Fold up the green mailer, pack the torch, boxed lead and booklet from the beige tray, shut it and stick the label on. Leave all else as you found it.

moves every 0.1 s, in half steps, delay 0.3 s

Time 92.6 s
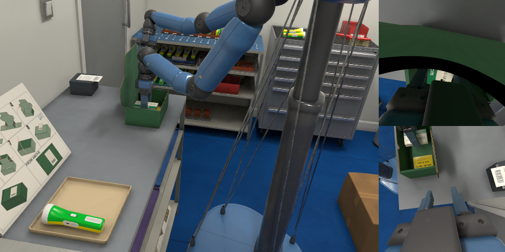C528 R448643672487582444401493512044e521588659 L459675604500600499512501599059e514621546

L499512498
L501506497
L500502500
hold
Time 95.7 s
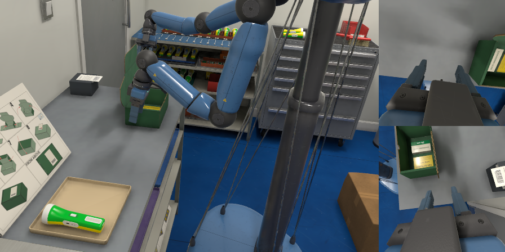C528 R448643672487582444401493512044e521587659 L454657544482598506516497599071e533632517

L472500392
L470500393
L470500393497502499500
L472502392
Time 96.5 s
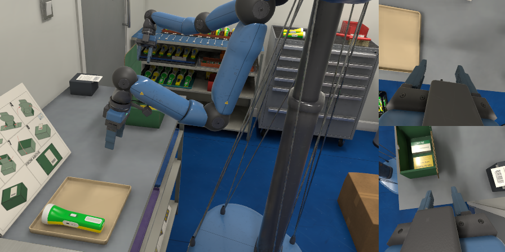C528 R448643672487582444401493512044e521588659 L442657500482598504518500598071e526631510

L470500393501502506500
L470500393
L471500395500500504500
L471504395499502507500
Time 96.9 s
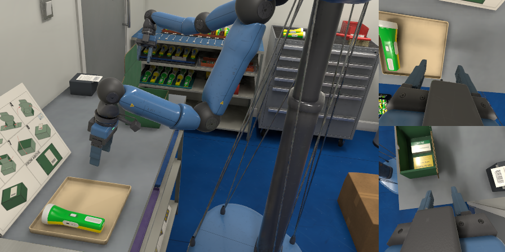C528 R448643672487582444401493512044e521588659 L435657473480598505521499598071e516627500

L471510395499502507500
L474530402501502506500
L481556417501502506500
L488558444
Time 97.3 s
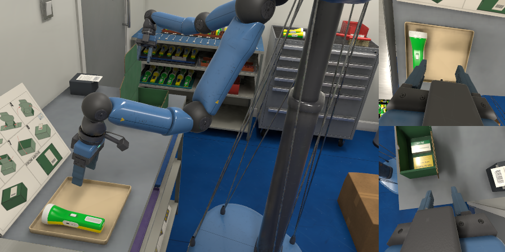C528 R448643672487582444401493512044e521588659 L429658450476597506522500598071e508621488

L496536476
L498514496
hold
hold
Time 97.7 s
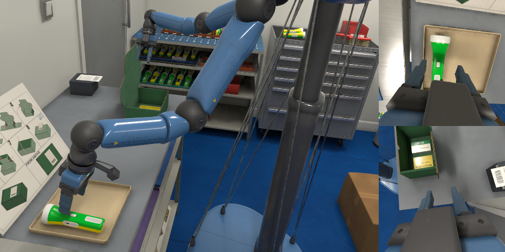C528 R448643672487582444401493512044e521588659 L426668437474596507523499597071e505617482

hold
hold
L502524495500494500488
L504546494500490500500
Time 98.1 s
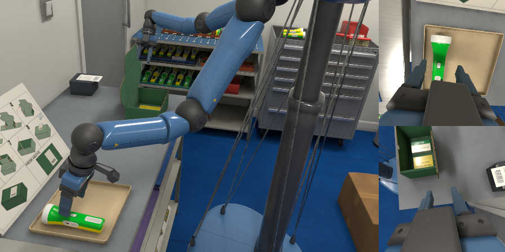C528 R448643672487582444401493512044e521588659 L426669437473596506523500597071e505617482

L506554493500490500500
L505550491499490503500
L504536494
L502522499500498500500
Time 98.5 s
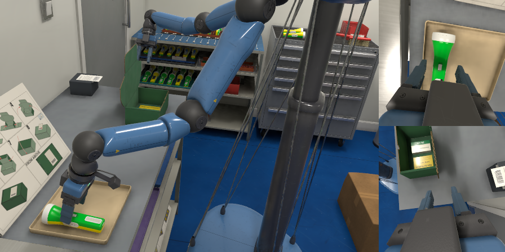C528 R448643672487582444401493512044e521588659 L426677436473596505517500599062e506618482

L500510500
hold
hold
L500500500500500500492
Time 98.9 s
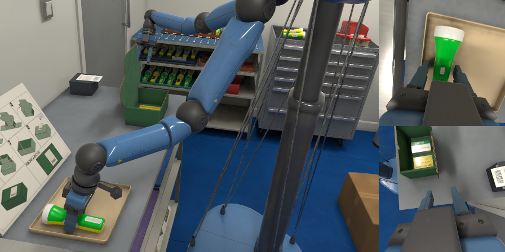C528 R448643672487582444401493512044e521588659 L427683435472596504514500599059e506618482

hold
hold
hold
hold
L502498499500500500492
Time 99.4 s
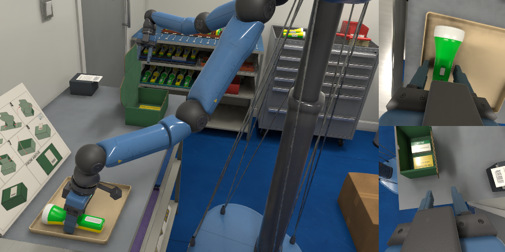C528 R448643672487582444401493512044e521588659 L427683435472596504514500599059e506618482

hold
L500500500500500500492
hold
L500500500500500500492
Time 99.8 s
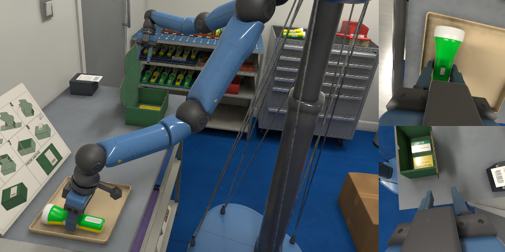C528 R448643672487582444401493512044e521588659 L427683435472596504514500599042e506618482

hold
L500500500500500500492
L500498500
L500486500
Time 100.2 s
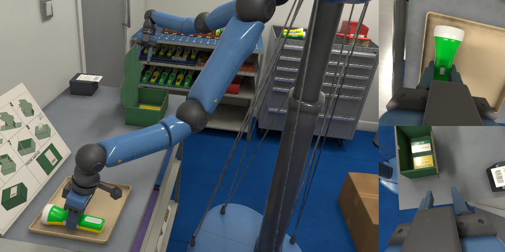C528 R448643672487582444401493512044e521587659 L427683435472596504514500599035e506618482

L501468502
L504436514500504500500
L505410526500510500500
L509402540500516500500
L513408553500520500500
